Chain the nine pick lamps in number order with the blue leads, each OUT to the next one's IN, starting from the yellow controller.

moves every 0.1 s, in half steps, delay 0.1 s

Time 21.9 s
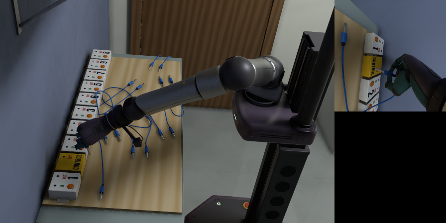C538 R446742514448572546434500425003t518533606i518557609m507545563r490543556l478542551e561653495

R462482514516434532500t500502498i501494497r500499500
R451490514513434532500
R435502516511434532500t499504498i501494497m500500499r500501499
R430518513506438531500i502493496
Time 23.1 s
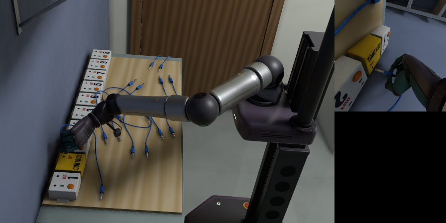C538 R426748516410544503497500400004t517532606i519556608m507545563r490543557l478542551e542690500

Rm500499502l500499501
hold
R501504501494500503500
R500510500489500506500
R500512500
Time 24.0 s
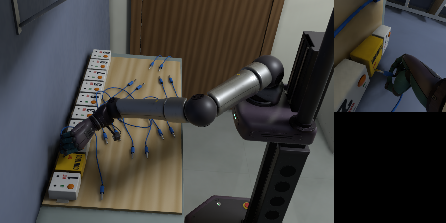C538 R426751515409541501497495400003t517532606i519556608m507544565r490542558l478541553e541692501

hold
hold
hold
R501500501t500502499i501495497m500500501r500500501l501500501
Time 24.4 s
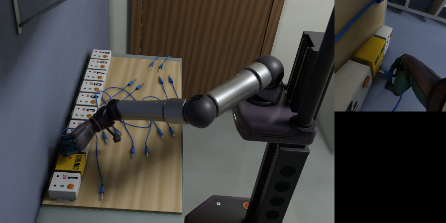C538 R426752515409541501497495400003t517532606i519556608m507544565r490542558l478541553e540693502

R501502501t501506497i502492495
R501510501t501511495i502488492m500501500r500500499
R503516503m500501498l500501499
R503522503t500511494i501486492r500501498l500501498
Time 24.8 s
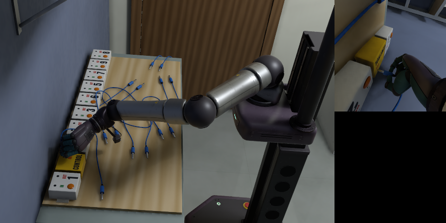C538 R426753515409541501497495400002t518533606i520556608m507544566r490542559l479540553e540693502

R502528504t501514493i500483490m500500498r500501498
R502532504t503516491i501481487
R500532503t505518489i504479485m500500499
R501536501t506520487i505477483
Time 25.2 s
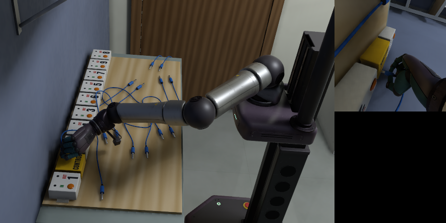C538 R426755515409540500497494400001t515534606i519556608m507545564r490543557l478541552e540695502

R501540501t506522485i505475481
Rt506524484i506475480m500500499
hold
hold
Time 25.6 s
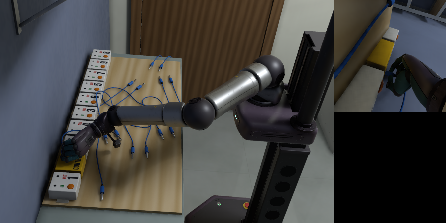C538 R426759516409540500497495400001t514535606i519556608m507545563r490543556l478541551e539697503

R500510500t505518489i505479486
R500502500t502507497i502492496
R500500500t500499500i500501500
Rt500496500i500503500
Rt500494500i499504500
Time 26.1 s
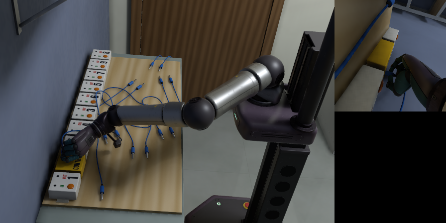C538 R426759516409541501497495400002t514535606i519557609m507545562r490543556l478541551e539697503

R503500500t502492500i499509499m500499505r500499502l500499501
R513492501t503493501i499507499m500499506r500497504l500498506
R530484501501502499500t502499501i499504500m500500506r500498506e517492480
R555470497500508492500t502502500m500500506r500499503l500499503
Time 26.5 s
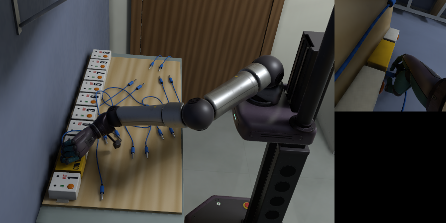C538 R426759515409541501497495400013t516526606i518565608m507544566r490542558l478540553e540697503

R579458493500516483500t501503500i500499500m500500506r500500502l500500502
R593450487497526472500r500500502
R596450481494536461500l501500502e589392439
R586456477492544453500r500500502
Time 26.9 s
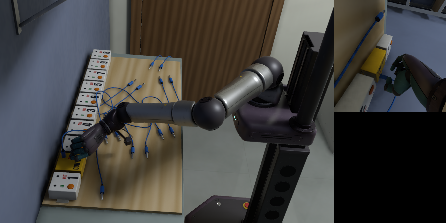C538 R437754514413548507489495401011t517528606i517565608m507544573r490540563l478539558e548688494

R572466474488548449500r500500502l501500501
R556478473485550449500l500500501
R545484471482548449500r500500502
R533490468479548452500e511394538
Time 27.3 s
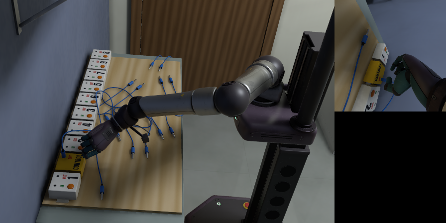C538 R450749511433571523463495407011t517528606i517565608m507544574r490540565l479539559e560668489

R526494467475548454500e495408548
R521500467471550458500
R518504467467550460500
R515506467464550463500
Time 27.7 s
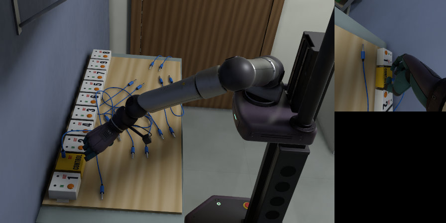C538 R456749505463589527438498422011t517528606i517565608m507544574r490540566l479539560e560652497

R515508467462550464500
R515512467460550467500
R516516469457550470500
R516518471454550473500
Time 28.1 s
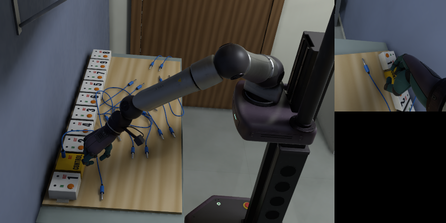C538 R459751499489598514418498443011t517528606i517565608m507544574r490540566l479539560e557648502

R515516473454548478500
R512512479461540482500e490506504
R512508484470530488500
R508506491481518493500
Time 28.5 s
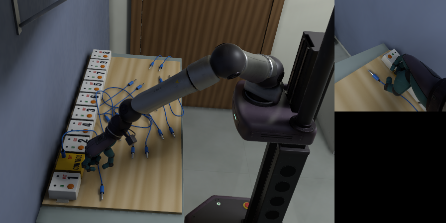C538 R462754494502600492406499466011t517528606i517565608m507544574r490540566l479539560e554648504

R506502497
hold
hold
hold
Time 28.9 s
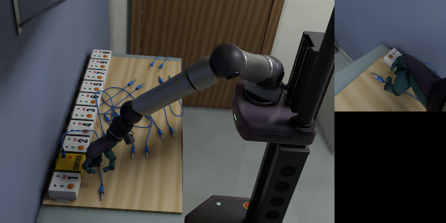C538 R463755491505598481403500476011t517528606i517565608m507544574r490540566l479539560e554649504

R504512501490504499500
R507528498482510496500
R508556497469518495500
R510574496462522494500e460554501
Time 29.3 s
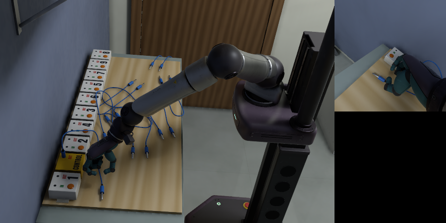C538 R463758491505597475402500479011t517528606i517565608m507544574r490540566l479539560e553649505

R510584498466520495500e463568492
R507578498474514498500
R506558500
R503536500
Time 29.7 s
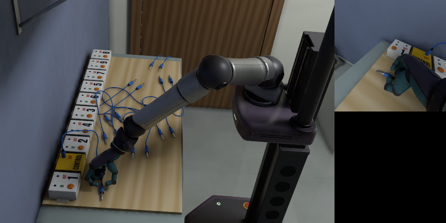C538 R465771489505591458401500489011t517528606i517565608m507544574r490540566l479539560e547659504

R501518501
hold
hold
hold
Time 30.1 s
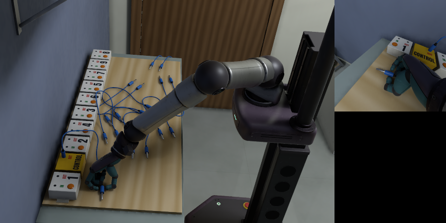C538 R464775489504590456401500490011t517528606i517565608m507544574r490540566l479539560e545663503

hold
Rt500505500i500495500
hold
Ri501495500
Rt500502500i501495500
Ri501495500
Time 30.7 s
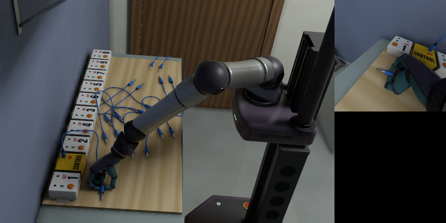C538 R465775489504590456401500490005t517532607i518561608m507544574r490540566l479539560e545663503

Rt500498499i500499499
Rt500501498i500498498m500500499r500500498l500500499
Rt501505497i501496497m500500497r500500497l501500497
Rt501506497i501495497
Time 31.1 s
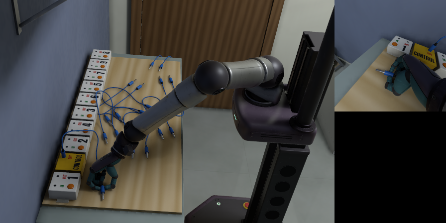C538 R465775489504590456401500490004t517532606i518558608m507544574r490540566l478539559e545663503

Rt501506498i501493498m500500497r500500497l501501497
Rm500500497r500500497l501500498
Rt501506498i501493497m500500497l500500498
Rm500500497r499500497l500500498
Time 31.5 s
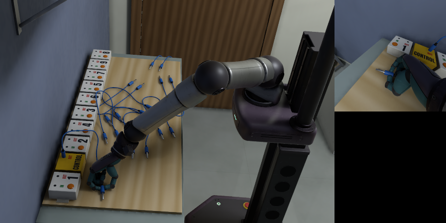C538 R465775489504590456401500490002t518534606i519557608m507544570r491540562l479540556e545663503

Rm500500497l500500498
Rm500500497r500500497l500501498
hold
R503492503m500500497r500501498l500501498
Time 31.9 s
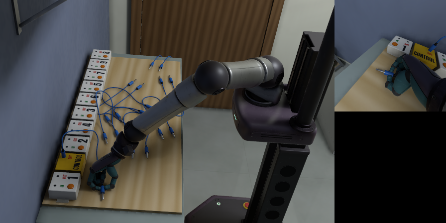C538 R465775489504590456401500490002t518534606i518557608m507544567r490540559l479540554e545663503

R501480501
R499460499507494501500
R494438494516484501500t500506497m500501499r500501499l500501499e516454510
R487424490528474505500
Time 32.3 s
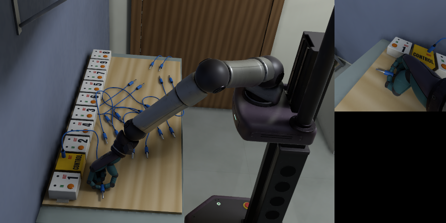C538 R464772489504590457401500489002t518534606i518557608m507544563r490541557l478541552e546661504

R481426488538464509500
R477434486546456513500r499502499
R476444485550452517500
R477450484551452522500
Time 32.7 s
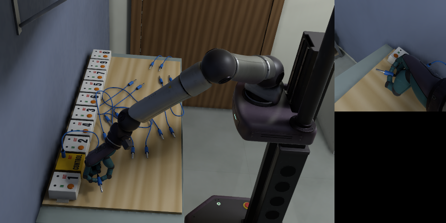C538 R462761487507597476404500471002t518534606i518557608m507545563r490542556l478542551e549653505

R478456485549452524500
R481460485547452529500
R480462486545452532500
R481464488542452534500
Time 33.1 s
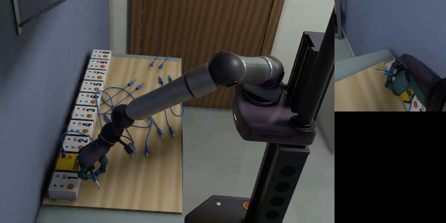C538 R458755486498600502414500448002t518534606i518557608m507545563r490543556l478542551e554653500

R481464488539450537500
R480466489536450540500e511486500
R480468489533450543500
R477472492531452543500e508496497
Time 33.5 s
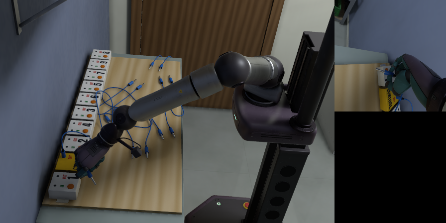C538 R453748484471593524435499424002t518534606i518557608m507545563r490543556l478542551e558652499

R474474495526452545500e515522476
R469478498525452546500e522554454
R459476497521452550500
R443480498518452553500
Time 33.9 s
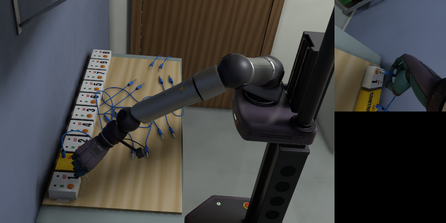C538 R447743483443578526459500409002t518534606i518557608m507545563r490543556l478542551e560654496

R424488502514452555500
R412508505510456551500
R414532506505464541500
R432546507502474530500
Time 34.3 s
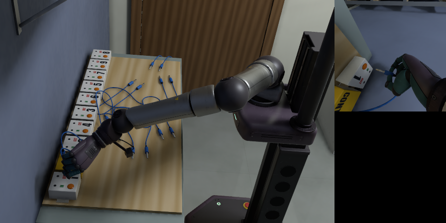C538 R437741482420558515482500402002t518534606i518557608m507545563r490543556l478542551e557670491

R461544506500484517500
R483532503
R496518502
hold
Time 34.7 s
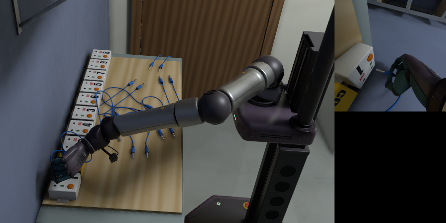C538 R425748482410544503497500400002t518534606i518557608m507545563r490543556l478542551e549683494

R502502504
hold
hold
R503502503496500502500
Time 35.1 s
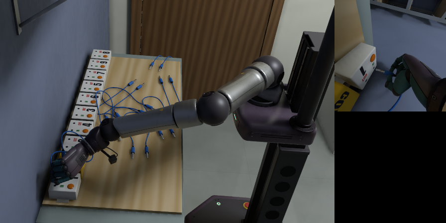C538 R425749482410544503497500400002t518534606i518557608m507545563r490543556l478542551e548684495

R503506503492500503500
R502510504
R503510503
R501510501e501518499
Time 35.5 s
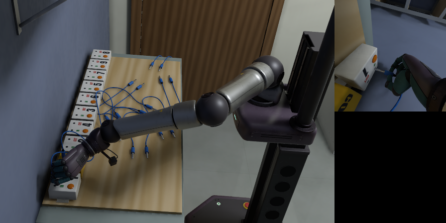C538 R425750482410543501497497400002t518534606i518557608m507545563r490543556l478542551e548685495

R503510500
R503508500
hold
hold
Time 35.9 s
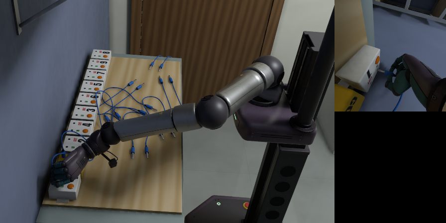C538 R425752482410543501497497400002t518534606i518557608m507545563r490543556l478542551e548688495

hold
hold
R501500501t501508496i502490494m500500501r500500501l500500501
R501502501t502516491i504483489m500500502r500499502l501499501
R503510503t503525484i505477481r500499501
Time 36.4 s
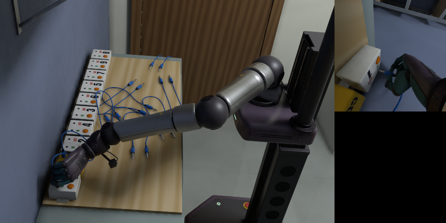C538 R425753482410543501497497400002t518534606i518557608m507545563r490543556l478542551e548688495

R503516503i506477482m499500500
R503520503t503526483i506476481m500500499r500501499l500501499
R503526503
R503530503r500501499
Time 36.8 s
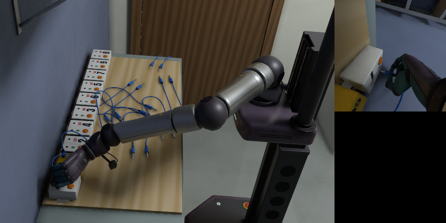C538 R425754482410543501497496400001t517535606i518557608m506545564r490542557l478541552e547689495

R503530503
R503534503
R502538504
R502536504
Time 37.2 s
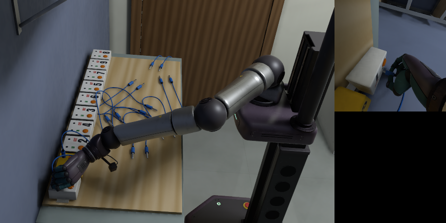C538 R425757482410543501497496400001t514536606i518557608m507545563r490543556l478542551e547691496

hold
hold
hold
hold
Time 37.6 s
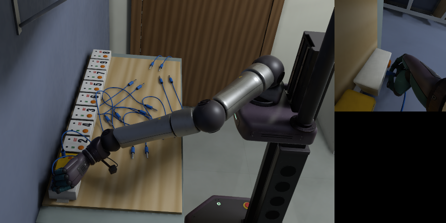C538 R425760482410543501497496400000t514536605i518557608m507545563r490543556l478542551e546693496

R501506501t506519488i505480486
R501500501t502507497i502492497
Rt500499500i500501500
R503500503t500497501i500503500
Rt499495501i499505500
Rt502492500i499508499m500499505r500498503l501498502
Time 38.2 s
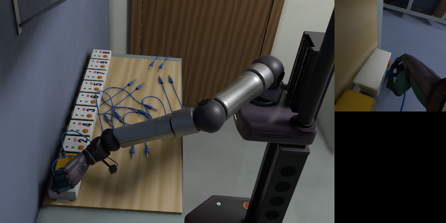C538 R425760482410543501497496400002t514535606i519559609m507545563r490543556l478542551e546693496

R511492503t503493500i499506499m500498507r500499503l500499503
R527484504500502500500t503498500i499503499m500498507r500498507l501498506
R551472507500506494500t502502500m499500506r500500504l500499503
R575460514500512486500i500499500r500500504l501498503
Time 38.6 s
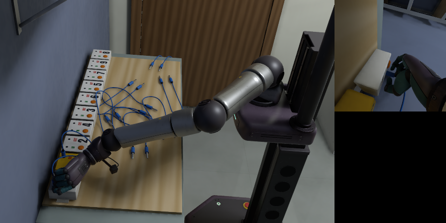C538 R426760482410543501497497400013t516526606i518566607m507543569r490542559l478541553e548692495

R590450528498520473500t501501500m500501503r500500502l501499503e563408463
R597448540495528462500r500500502e565382476
R590456556493536455500r500500502l500500502e547370500
R579464570489540451500r500499501e526364525
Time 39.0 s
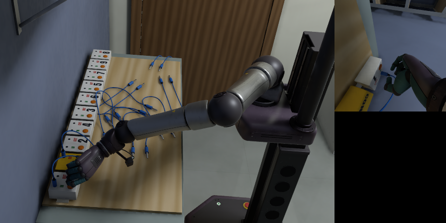C538 R438754485415551507489497401011t517529606i517566607m506543574r490541564l479539558e557678489

R566474588488542449500r500499501e501372548
R556482601485542449500r500499501e484384565
R546490614482542449500e468402577
R538496622478542451500e458418584
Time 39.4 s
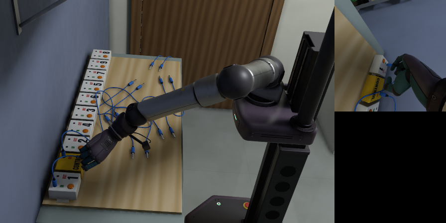C538 R452749499438576521464497407011t517529606i517565607m507544574r490540566l479539559e559657495

R534500629475542451500e450438587
R531506635472540454500
R530508639469540457500
R528512644468542458500
